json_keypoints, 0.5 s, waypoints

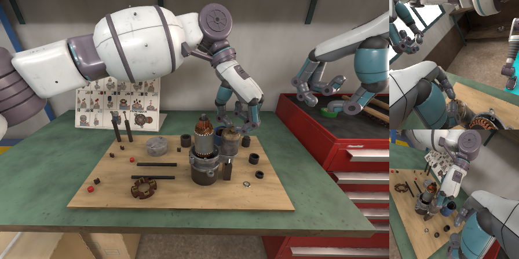R 570 -239 297, 0 0 -100, 84 54 0, 7, tips 24 39 134, 26 78 136, 9 54 93. L 651 -93 199, 0 7 -100, 59 81 6, 0, tips 24 -44 133, 27 -71 135, 9 -55 80. Base. Camera 257 2 435, 86 2 -52, 2 -100 0
{"right": {"points": [570.2, -239.6, 416.6, 559.2, -246.6, 296.6, 581.6, -232.4, 296.6], "thumb": [24.1, 39.0, 133.5], "index": [26.2, 77.6, 135.7], "middle": [8.8, 54.3, 92.5]}, "left": {"points": [651.2, -101.7, 318.2, 657.0, -85.3, 199.1, 645.2, -101.4, 198.0], "thumb": [23.5, -43.6, 133.0], "index": [27.4, -71.5, 135.2], "middle": [9.0, -55.1, 80.4]}, "base": [0.0, 0.0, 0.000]}

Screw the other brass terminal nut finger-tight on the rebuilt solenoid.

{"right": {"points": [570.1, -239.4, 416.8, 559.0, -246.4, 296.7, 581.5, -232.2, 296.8], "thumb": [24.2, 39.0, 133.5], "index": [26.0, 77.5, 135.6], "middle": [8.8, 54.4, 92.7]}, "left": {"points": [652.3, -98.6, 317.8, 651.8, -78.5, 198.9, 652.8, -101.9, 197.3], "thumb": [23.5, -41.3, 132.8], "index": [27.5, -73.8, 135.1], "middle": [9.0, -55.2, 81.5]}, "base": [-0.1, 0.0, 0.000]}
